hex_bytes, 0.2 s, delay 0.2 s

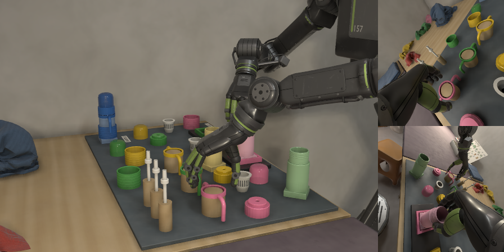R 158 345 1193, -1 100 0, -27 0 -96, 39, tips 15 20 124, 21 74 125, 4 73 125, -12 68 122, -28 70 109. L 54 383 892, 0 100 1, 99 1 -15, 68, tips 15 -6 125, 21 -88 125, 4 -88 125, -12 -89 122, -28 -91 108. Base. Camera 470, 0 28 96, 100 1 0

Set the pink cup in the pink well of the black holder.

8088027EF8008008009137F476481A80286880D7FF84E80D80081A8007FF81B8008008008008008008004B0800800800800800800800800800800800800800800800800800800
